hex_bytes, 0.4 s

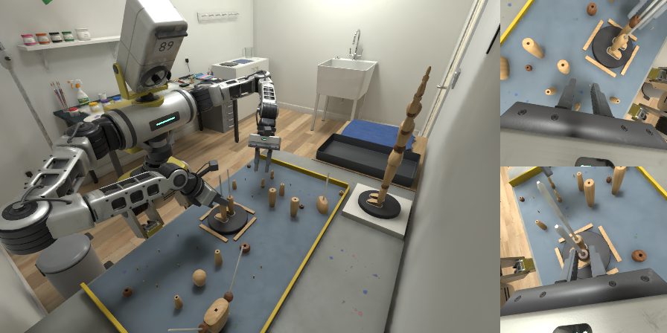R -100 523 597, 51 76 42, 64 0 -77, 22. L 35 500 742, -13 87 -48, -96 0 27, 29. Base. Camera 643, -1 55 83, 100 2 0

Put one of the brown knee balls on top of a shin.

800800800800800800AAA800800800800800800BC0800800800
